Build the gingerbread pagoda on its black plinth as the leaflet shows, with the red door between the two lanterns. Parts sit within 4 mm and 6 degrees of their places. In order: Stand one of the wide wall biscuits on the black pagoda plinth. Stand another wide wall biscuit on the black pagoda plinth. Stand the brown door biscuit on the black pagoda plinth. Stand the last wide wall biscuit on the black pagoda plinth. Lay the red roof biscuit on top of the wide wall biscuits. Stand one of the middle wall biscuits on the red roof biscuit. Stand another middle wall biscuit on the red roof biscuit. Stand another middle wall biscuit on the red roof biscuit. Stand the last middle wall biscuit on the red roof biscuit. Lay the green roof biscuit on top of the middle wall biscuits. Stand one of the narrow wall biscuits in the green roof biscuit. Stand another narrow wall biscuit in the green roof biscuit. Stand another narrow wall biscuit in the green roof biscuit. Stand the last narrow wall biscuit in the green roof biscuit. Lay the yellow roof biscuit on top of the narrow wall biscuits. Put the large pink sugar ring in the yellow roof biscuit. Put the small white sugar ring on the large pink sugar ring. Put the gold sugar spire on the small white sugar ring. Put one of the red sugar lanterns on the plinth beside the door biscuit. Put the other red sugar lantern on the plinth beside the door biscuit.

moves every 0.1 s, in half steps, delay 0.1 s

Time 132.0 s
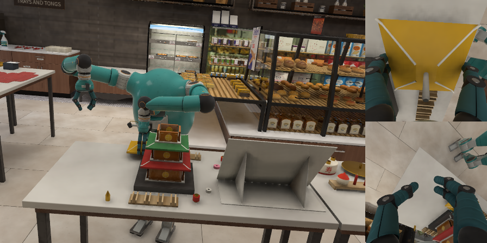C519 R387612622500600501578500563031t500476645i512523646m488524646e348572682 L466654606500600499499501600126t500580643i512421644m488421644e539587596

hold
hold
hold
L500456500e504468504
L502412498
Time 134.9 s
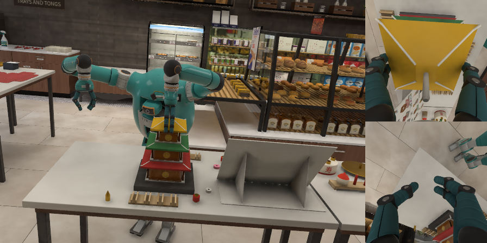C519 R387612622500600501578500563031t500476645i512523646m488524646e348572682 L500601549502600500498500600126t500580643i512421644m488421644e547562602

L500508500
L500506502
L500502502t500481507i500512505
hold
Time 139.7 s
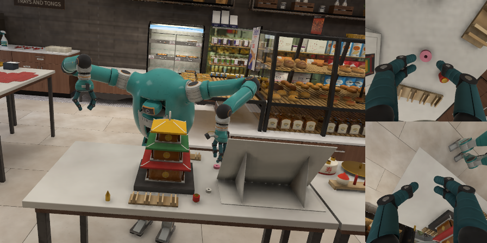C519 R387612622500600501578500563031t500476645i512523646m488524646e348572682 L561653583501600500468501595040t500529646i512473647m488472646e600570642

L500540500m500504500
L500530500i500505500m500505500
L500518500t500494500i500505500m500505500
L500510500t500494500i500505500m500505500
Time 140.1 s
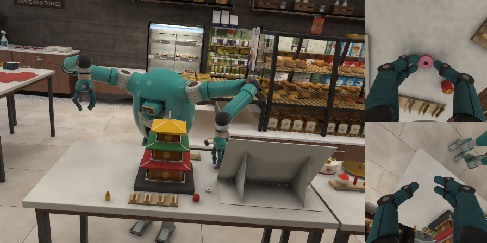C519 R387612622500600501578500563031t500476645i512523646m488524646e348572682 L561660583501600500468501595030t500524646i512477647m488476647e600571640

Li500505500m500505500
L500502500t500499500i500505500m500501500
Lt500497499i500502499m500502499
Lt500493497i500504498m500504498
Lt500490496i500506498m500507498
L500498502i500506498
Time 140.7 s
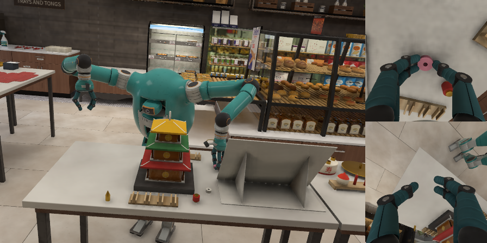C519 R387612622500600501578500563031t500476645i512523646m488524646e348572682 L561661583501600499468501595023t500520645i512481647m488479646e600572639

L500490500
L500476500i500507498m500507498
L500460500
L500462500
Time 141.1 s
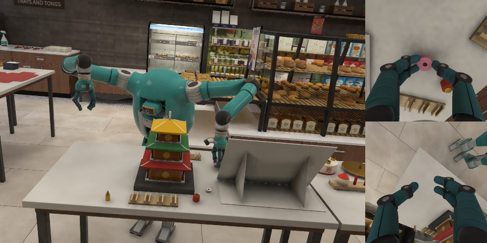C519 R387612622500600501578500563031t500476645i512523646m488524646e348572682 L561655583501600499468501595022t500519645i512481647m488479646e600570641

L500482500
hold
hold
hold
L494468497
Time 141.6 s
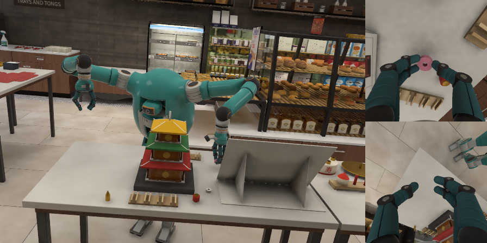C519 R387612622500600501578500563031t500476645i512523646m488524646e348572682 L561653583501600499468501595022t500519645i512481647m488479646e600570642

L485434492
L472408485
L459396478
L453390473500502498500
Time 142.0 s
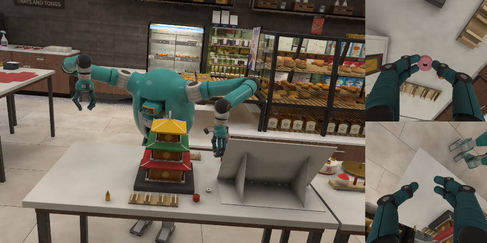C519 R387612622500600501578500563031t500476645i512523646m488524646e348572682 L557638581501600499468501595022t500519645i512481647m488479646e599569640

L449390471
L447392472500502498500
L444396470e454486443
L440396466500502500500
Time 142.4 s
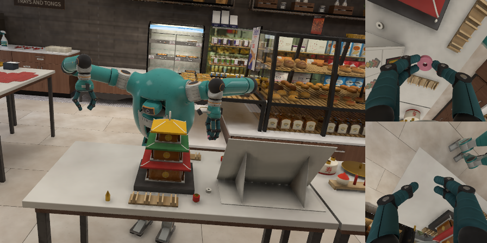C519 R387612622499600501578500563031t500476645i512523646m488524646e348572682 L545614575501600499469501595022t500519645i512481647m488479646e591568629

L436398465500504498500
L430408463
L423412460e411464443
L415424457498502500500e405448456
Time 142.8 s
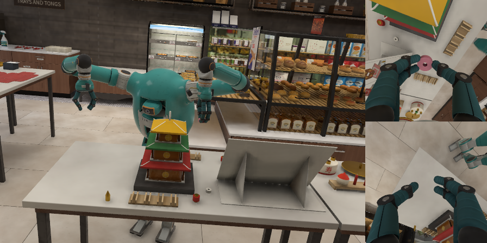C519 R387612622499600501578500563031t500476645i512523646m488524646e348572682 L531592567501600500471501596022t500519645i512481647m488479646e575562615

L406434452e392434467
L400452448500502498500e379434477
L400468446e371448482
L416486453e392476485
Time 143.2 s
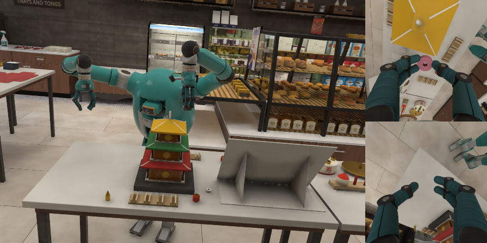C519 R387612622499600501578500563031t500476645i512523646m488524646e348572682 L510579556502600500472501596022t500519645i512481647m488479646e549549609

L440500466496500500500
L470506481
hold
hold
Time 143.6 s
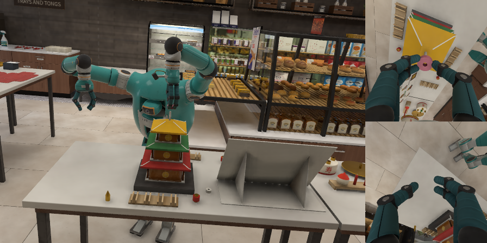C519 R387612622500600501578500563031t500476645i512523646m488524646e348572682 L499579550502600499472502596022t500519645i512481647m488479646e538548607

hold
L500508500
L500516502
L502516502
